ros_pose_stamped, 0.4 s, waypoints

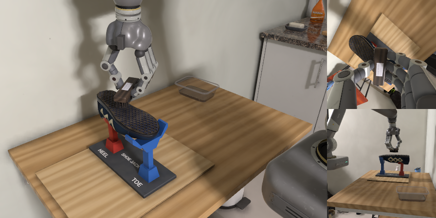R 536 253 262, 8 -1 -100, -76 -65 -6, 28, tips 0 -31 175, 30 21 177, 0 21 177, -30 20 177. Base. Camera -94 613 588, 70 -52 -49, -60 -80 -1
pose: {position: {x: 0.5356, y: 0.2531, z: 0.2617}, orientation: {x: -0.908, y: 0.417, z: -0.039, w: 0.015}}
gripper: {position: 0.0280}
thumb: {thumb_x: 0.0000, thumb_y: -0.0305, thumb_z: 0.1754}
index: {index_x: 0.0303, index_y: 0.0215, index_z: 0.1773}
middle: {middle_x: 0.0000, middle_y: 0.0208, middle_z: 0.1773}
ring: {ring_x: -0.0303, ring_y: 0.0202, ring_z: 0.1773}
base: {forward: 0.0000, left: 0.0000, turn_left: 0.000}

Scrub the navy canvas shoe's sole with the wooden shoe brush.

pose: {position: {x: 0.5519, y: 0.1542, z: 0.2775}, orientation: {x: -0.945, y: 0.311, z: -0.098, w: 0.024}}
gripper: {position: 0.0134}
thumb: {thumb_x: 0.0000, thumb_y: -0.0064, thumb_z: 0.1674}
index: {index_x: 0.0303, index_y: 0.0087, index_z: 0.1725}
middle: {middle_x: 0.0000, middle_y: 0.0071, middle_z: 0.1725}
ring: {ring_x: -0.0303, ring_y: 0.0069, ring_z: 0.1721}
